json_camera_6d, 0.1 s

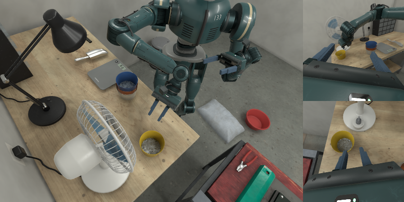R 16 61 726, -48 81 33, -84 -53 10, 36. L 273 -153 745, -94 28 -21, -33 -54 77, 110. Camera 781, 9 -56 -82
{"right": {"position": [0.016, 0.061, 0.726], "rotation": [-0.257, 0.231, -0.938, -0.841, -0.532, 0.100], "gripper": 0.036}, "left": {"position": [0.273, -0.153, 0.745], "rotation": [-0.099, -0.792, -0.602, -0.332, -0.544, 0.771], "gripper": 0.110}}

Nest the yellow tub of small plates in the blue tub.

{"right": {"position": [0.035, 0.113, 0.723], "rotation": [-0.212, 0.232, -0.949, -0.870, -0.486, 0.076], "gripper": 0.036}, "left": {"position": [0.273, -0.153, 0.745], "rotation": [-0.099, -0.792, -0.602, -0.331, -0.544, 0.771], "gripper": 0.110}}
